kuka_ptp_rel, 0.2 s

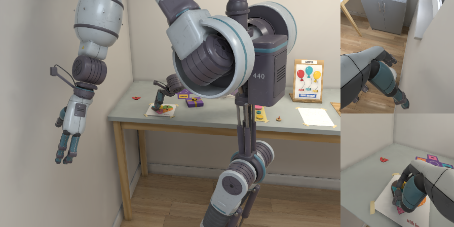R joints 40 53 -63 115 8 -79 122, 620 -249 27, 34 24 -91, 63 -78 3, 0, tips 24 44 133, 28 71 136, 9 55 83. L joints 146 -7 142 142 147 8 170, 364 512 272, 58 18 -80, 75 -51 42, 119, tips 21 14 152, 30 -130 154, 6 -130 154. Torso joints 569. Base. Camera -440 938 788, 56 -69 -45, -79 -62 -2

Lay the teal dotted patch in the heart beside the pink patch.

R: PTP_REL {A1 -0.74, A2 -1.77, A3 -0.20, A4 -1.13, A5 -3.13, A6 -2.86, A7 2.32}
R: SET_thumb({thumb_x 0.8, thumb_y 0.8, thumb_z -1.3})
L: PTP_REL {A1 0.03, A2 -0.06, A3 0.01, A4 0.06, A5 0.02, A6 0.02, A7 0.01}
